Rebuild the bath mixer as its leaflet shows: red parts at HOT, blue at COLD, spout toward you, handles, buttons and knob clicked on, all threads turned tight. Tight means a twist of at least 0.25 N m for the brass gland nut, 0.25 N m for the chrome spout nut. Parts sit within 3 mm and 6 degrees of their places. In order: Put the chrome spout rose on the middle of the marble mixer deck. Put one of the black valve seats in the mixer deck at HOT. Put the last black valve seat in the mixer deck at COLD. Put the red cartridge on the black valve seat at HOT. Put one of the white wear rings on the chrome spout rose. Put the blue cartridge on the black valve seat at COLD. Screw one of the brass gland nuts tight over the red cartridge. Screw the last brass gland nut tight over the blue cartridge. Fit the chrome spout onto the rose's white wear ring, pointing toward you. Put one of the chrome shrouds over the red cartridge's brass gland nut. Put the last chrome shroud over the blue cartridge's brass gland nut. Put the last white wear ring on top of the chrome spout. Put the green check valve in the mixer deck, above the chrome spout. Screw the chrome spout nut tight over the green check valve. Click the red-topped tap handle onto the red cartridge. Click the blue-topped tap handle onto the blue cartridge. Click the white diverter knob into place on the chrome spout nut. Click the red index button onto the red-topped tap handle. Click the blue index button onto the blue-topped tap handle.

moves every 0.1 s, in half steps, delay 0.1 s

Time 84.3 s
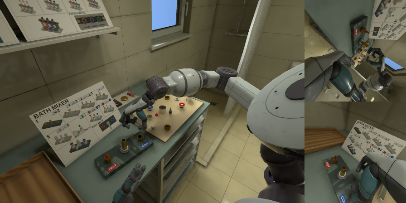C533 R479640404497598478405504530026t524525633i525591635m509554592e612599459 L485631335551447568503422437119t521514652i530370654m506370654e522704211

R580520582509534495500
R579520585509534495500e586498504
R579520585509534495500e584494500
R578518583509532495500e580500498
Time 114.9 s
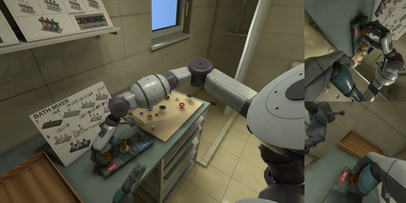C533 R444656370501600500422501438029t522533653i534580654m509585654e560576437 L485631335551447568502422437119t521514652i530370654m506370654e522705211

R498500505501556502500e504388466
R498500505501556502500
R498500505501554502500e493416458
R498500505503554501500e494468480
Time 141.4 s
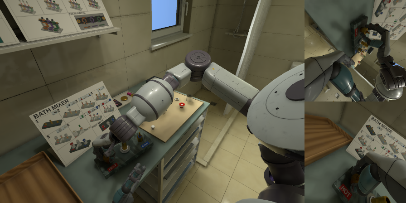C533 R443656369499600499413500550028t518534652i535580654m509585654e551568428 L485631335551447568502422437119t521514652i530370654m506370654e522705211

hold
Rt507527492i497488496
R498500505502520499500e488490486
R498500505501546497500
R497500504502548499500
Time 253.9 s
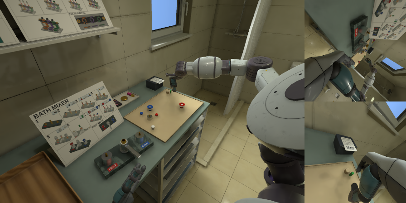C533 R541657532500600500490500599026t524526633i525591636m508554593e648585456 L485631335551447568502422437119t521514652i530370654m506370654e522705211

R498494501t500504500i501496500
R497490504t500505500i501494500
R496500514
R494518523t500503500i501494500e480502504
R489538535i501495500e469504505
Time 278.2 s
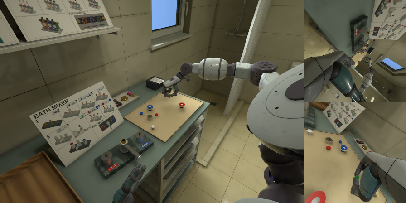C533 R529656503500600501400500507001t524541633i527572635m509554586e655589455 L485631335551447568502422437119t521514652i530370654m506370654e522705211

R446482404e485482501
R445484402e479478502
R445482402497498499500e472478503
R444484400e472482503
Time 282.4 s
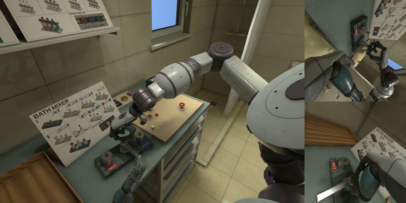C533 R462646387500600500400500502001t524541633i527572635m509554586e583563445 L485631335551447568502422437119t521514652i530370654m506370654e522705211

hold
hold
R500506500
R500510500
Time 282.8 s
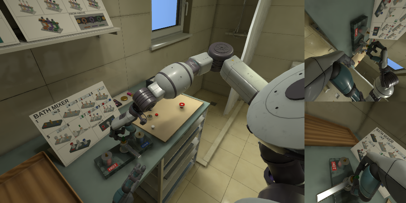C533 R462646387500600500400500502001t524541633i527572635m509554586e583563445 L485631335551447568502422437119t521514652i530370654m506370654e522705211

R500510500
hold
hold
Rt500501500
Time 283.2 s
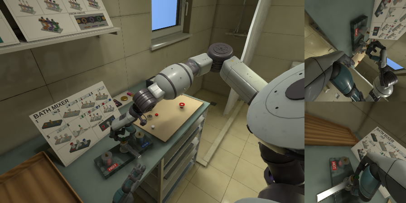C533 R462647387500600500400500502001t524541633i527572635m509554586e583564446 L485631335551447568502422437119t521514652i530370654m506370654e522705211

R500500500t500501500i500499500
Rt500499500i500501500
R500496500
R500490500t500499500i500502500
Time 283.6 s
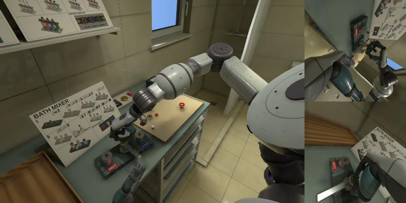C533 R462647387500600500400500502003t524540633i527573635m509554586e583564446 L485631335551447568502422437119t521514652i530370654m506370654e522705211

R500482500t500498500
R501468502t500496500i499504500
R505458504t500494500i499507500m500500503e514476497
R511462512t500496500m500500505e523478501
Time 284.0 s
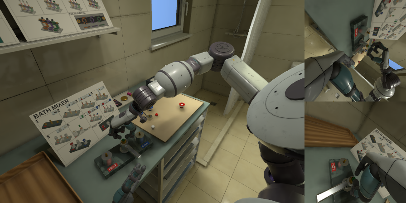C533 R462641388500600500400500502008t524537633i526577635m509554586e585561445 L485631335551447568502422437119t521514652i530370654m506370654e522705211

R517476516t500499500m500500506e529488507
R517490516e525498509
R513498511e517500507
R506500506m500500501
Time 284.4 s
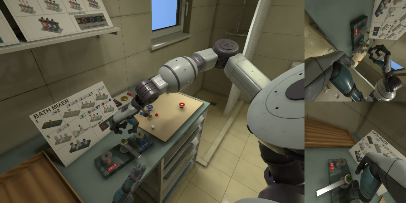C533 R465638391500600500400500502011t524536633i526580635m509554592e589560446 L485631335551447568502422437119t521514652i530370654m506370654e522705211

R501500502
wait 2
Rt501500501
Rt501497505i499506507m499500505
Rt501485515i500521517m498504525
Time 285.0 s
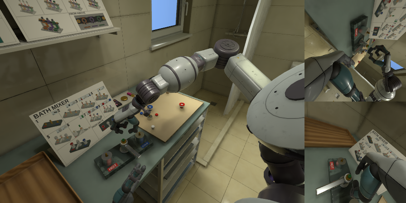C533 R465638391500600500400500502011t524536633i526580635m509554592e589560446 L485631335551447568502422437119t521514652i530370654m506370654e522705211

Rt500466520i502537519m498531551
Rt500461515i505539511m500559554
Rt499466505i504526502m502570536
Rt497481499i506509500m502542514
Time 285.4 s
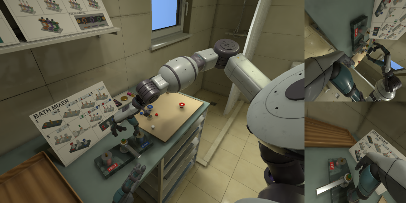C533 R465638391500600500400500502088t524500654i528622655m507593649e589560446 L485631335551447568502422437119t521514652i530370654m506370654e522705211

Rt497491498i505504499m501523501
Rm501509499
Ri501503499m500507499
R501498502t500503501i500499500m500498500
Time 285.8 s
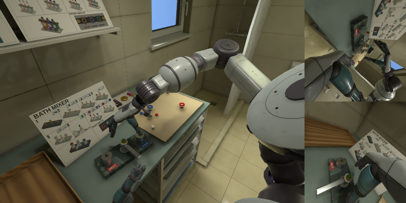C533 R465638391500600500400500502119t522487652i534627655m509628655e589560446 L485631335551447568502422437119t521514652i530370654m506370654e522705211

R502492504t500507501i500496500m500493500
R506486511t500510501i500493500m500489500
R516494530t500511501i500493499m500489500
R528506553t500510500m500489500e549510519
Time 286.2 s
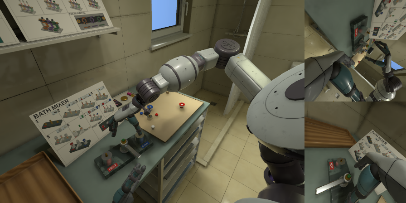C533 R466636392500600500400500502105t522495653i533620656m509621654e592560447 L485631335551447568502422437119t521514652i530370654m506370654e522705211

R544518578t500511500i500495499m500489500e569520527
R551522595t500511500i500493500m500489500e581526529
R555528602t499511500i500491500m500488500e586534529
R555528602t500511500i500490500m500488500e586534524
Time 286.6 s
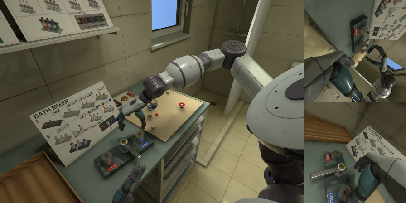C533 R475639408500600500400500502081t522508653i533611655m509607655e608565453 L485631335551447568502422437119t521514652i530370654m506370654e522705211

R557526601t500510500i500490500m500489500e583532519
R557526601t500509500i500490500m500495500e581532516
R556526600t500509500i500489500m500495500e577536513
R554526600500502500500t500499500i500500499m500498500e575534509
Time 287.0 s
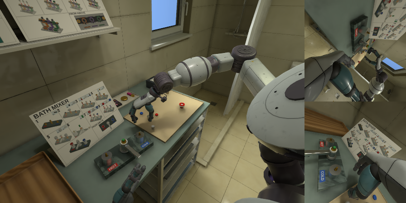C533 R487645429500600500400500502057t521519653i533599655m509596655e625572456 L485631335551447568502422437119t521514652i530370654m506370654e522705211

R553524599t500504499i500498499m500494499e569532506
R549524592t500499500i500497500m500498500e558526503
R542520578t500504500i500496500
R533516562i500496500
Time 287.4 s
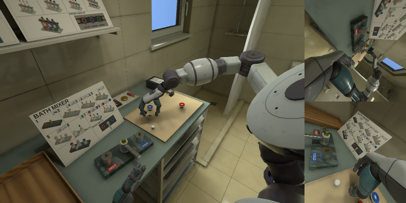C533 R498650448500600500400500503050t521522653i533595654m509591654e637578457 L485631335551447568503422437119t521514652i530370654m506370654e522705211

R522510541t500505500i500499500m500498500
R513508525t500501500m501500500
R506502511i501499500m500501500
Rm500501500
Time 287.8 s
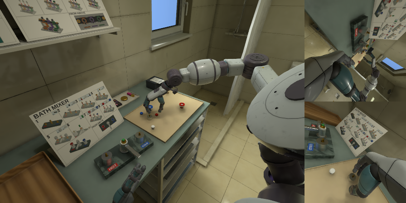C533 R502652456500600500400500503046t522525653i533593654m509591654e641581457 L485631335551447568502422437119t521514652i530370654m506370654e522705211

Ri500499500
R500500500
hold
hold
R499494498
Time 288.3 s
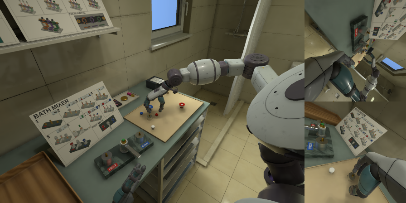C533 R502652456500600500400500503047t521525653i533592654m509592654e641581457 L485631335551447568502422437119t521514652i530370654m506370654e522705211

R496490500
R487502500
R478522501
R466544500e459502504
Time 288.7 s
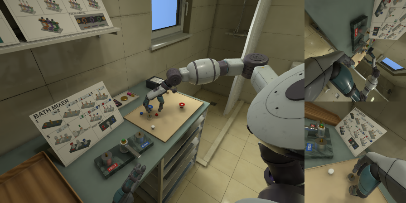C533 R500653456500600500400500503047t521525653i533592654m509592654e638581457 L485631335551447568502422437119t521514652i530370654m506370654e522705211

R459554499
R468554499
R483546498
R496532500
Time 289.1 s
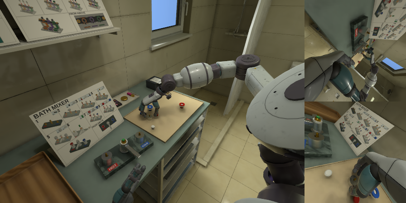C533 R494664456500600500400500503047t521525653i533592654m509592654e630583458 L485631335551447568502422437119t521514652i530370654m506370654e522705211

R500522500
hold
R500506500
hold
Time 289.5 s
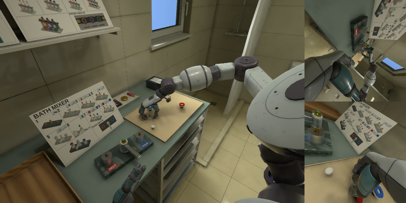C533 R494666456500600500400500503047t521525653i533592654m509592654e630585458 L485631335551447568502422437119t521514652i530370654m506370654e522705211

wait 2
Rt500504500i500497500m500497500
Rt500505500i500495500m500495500
Rt500505500m500495500
Rt500505500i500496500m500495500
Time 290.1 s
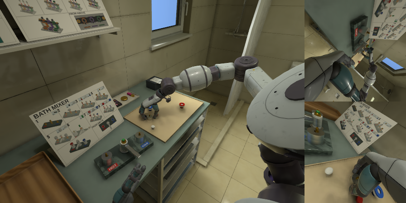C533 R494666456500600500400500503038t522529653i533588654m509588654e630585458 L485631335551447568502422437119t521514652i530370654m506370654e522705211

Rt500504500i500496500m500495500
Rt500504500i500496500m500495500
Rt500505500i500496500m500499500
Rt499500500i500495500m500501500
R500500500t500501500i501500500m500499500
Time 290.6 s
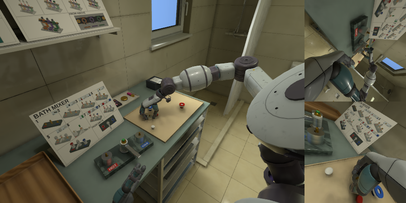C533 R494666456500600500400500503031t522532654i533583655m509584655e630585458 L485631335551447568502422437119t521514652i530370654m506370654e522705211

Rt500506498i500498499m500495498
Rt501512497i499497499m500494498
Rt501508498i499498499m500496499
Rt501508498i499497499m500496499
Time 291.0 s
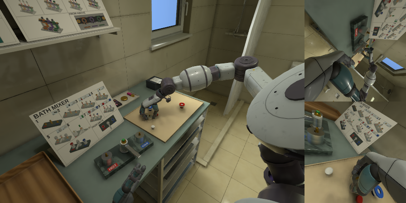C533 R494666456500600500400500503029t522533653i534583654m509584654e630585458 L485631335551447568502422437119t521514652i530370654m506370654e522705211

Rt501509498i500496499m500495499
hold
Rt500510498i499495499m500494498
hold
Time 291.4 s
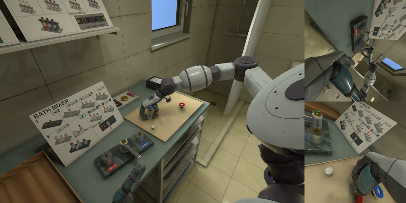C533 R494666456500600500400500503029t522534653i534583654m509584655e630585458 L485631335551447568502422437119t521514652i530370654m506370654e522705211

R500494500
R500486500t500511498
R499468498e501482497
R496448493e503476496
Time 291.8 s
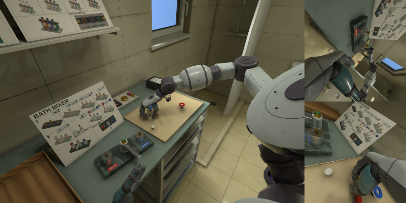C533 R494664456500600500400500503029t522534653i533582654m509583655e630583458 L485631335551447568502422437119t521514652i530370654m506370654e522705211

R489434474t501512497i499495499e493468495
R478438446m500494498e481466494
R464446420t501513497i499494499m500493498e462462493
R457460403e451466492
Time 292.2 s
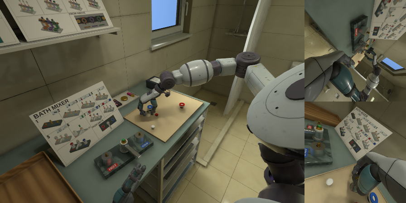C533 R489651447500600500400500503029t522534653i533583654m509583655e627577457 L485631335551447568502422437119t521514652i530370654m506370654e522705211

R455466395e442464490
R455470395e439462487
R453466396500498500500e432460484
R454470393e430468483
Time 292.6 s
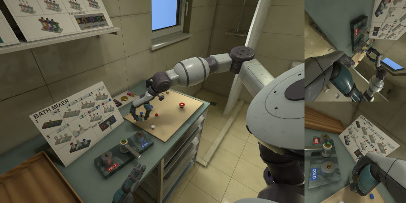C533 R480644425500600500400500503029t522534653i533583655m509584655e614569455 L485631335551447567502422437119t521514652i530370654m506370654e522705211

R454470393e428468480
R454468393e426468476
R456468397e426464472
R456470401e427466469
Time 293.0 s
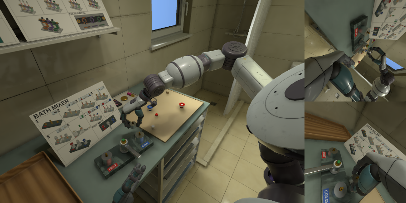C533 R470638404500600501400500502029t522534653i533583655m509584655e599562450 L485631335551447567502422437119t521514652i530370654m506370654e522705211

R461474410e434470470
R467478427e445478473
R477490449e460488481
R486506469498498501500e474498489
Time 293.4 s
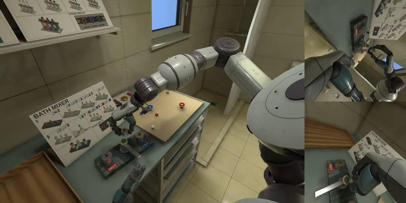C533 R463634389500600501400500502029t522534653i533583655m509584655e587557444 L485631335551447568502422437119t521514652i530370654m506370654e522705211

R493518483
R498522496
R502518499
hold
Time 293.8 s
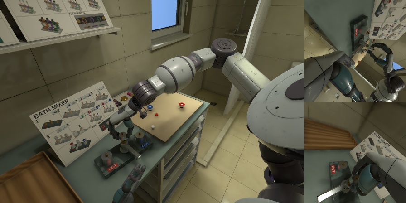C533 R462638387500600500400500501029t522534653i533583655m509583655e585559444 L485631335551447568502422437119t521514652i530370654m506370654e522705211

R500502500
hold
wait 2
R500506500
R500514500
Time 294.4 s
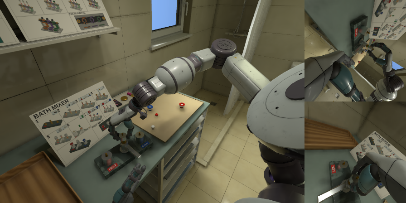C533 R462639386500600500400500501029t522534653i533583655m509583655e585559445 L485631335551447568502422437119t521514652i530370654m506370654e522705211

R500520500
R500520500
R500516500
R500512500
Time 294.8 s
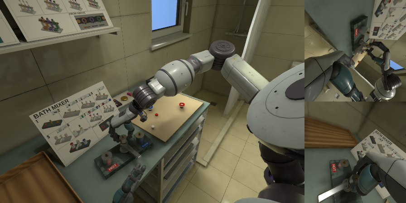C533 R462642387500600500400500501029t522534653i533583655m509583655e584561445 L485631335551447568502422437119t521514652i530370654m506370654e522705211

R500508500
hold
hold
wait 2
R498504501500518500500e490486490
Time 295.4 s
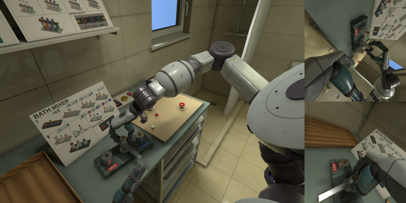C533 R462643386500600500400500501028t522534653i533582655m509583654e584562445 L485631335551447568502422437119t521514652i530370654m506370654e522705211

R498504501502538499500e479488486
R496504502502564499500e463506486
R496504500502586499500
R494504501502602499500
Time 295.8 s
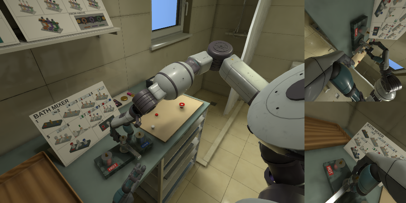C533 R462643386500600499409500541028t522533653i533582654m509582654e577561442 L485631335551447568502422437119t521514652i530370654m506370654e522705211

R494504501502614499500e402470432
R494504501502620499500
R494504501504624498500e391486415
R493504504503624496500e395496414
